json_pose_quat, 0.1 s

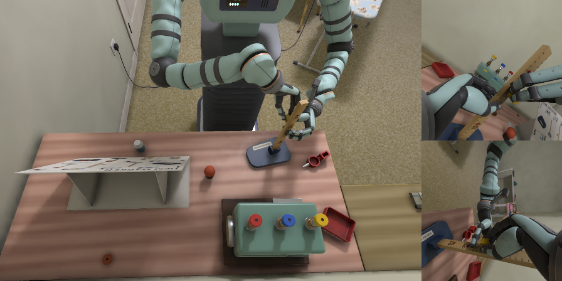R 456 106 203, 51 20 -84, -36 93 1, 9, tips 12 27 104, 19 49 105, 6 48 105. L 478 116 159, 30 -95 0, -95 -30 -1, 6, tips 13 -32 104, 20 -50 104, 5 -50 104. Base. Camera 829 -129 757, -46 1 -89, 0 100 1
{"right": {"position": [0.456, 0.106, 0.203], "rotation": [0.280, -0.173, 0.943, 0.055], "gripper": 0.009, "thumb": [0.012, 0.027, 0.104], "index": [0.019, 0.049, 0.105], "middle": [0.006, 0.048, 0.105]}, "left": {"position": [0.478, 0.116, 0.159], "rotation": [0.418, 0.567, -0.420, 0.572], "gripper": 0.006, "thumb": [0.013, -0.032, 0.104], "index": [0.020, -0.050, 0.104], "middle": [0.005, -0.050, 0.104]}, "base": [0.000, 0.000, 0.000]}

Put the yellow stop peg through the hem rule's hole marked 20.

{"right": {"position": [0.454, 0.106, 0.203], "rotation": [0.279, -0.170, 0.943, 0.065], "gripper": 0.000, "thumb": [0.016, 0.052, 0.094], "index": [0.017, 0.036, 0.100], "middle": [0.005, 0.037, 0.100]}, "left": {"position": [0.480, 0.118, 0.159], "gripper": 0.000, "thumb": [0.016, -0.056, 0.093], "index": [0.018, -0.043, 0.101], "middle": [0.005, -0.042, 0.100]}}
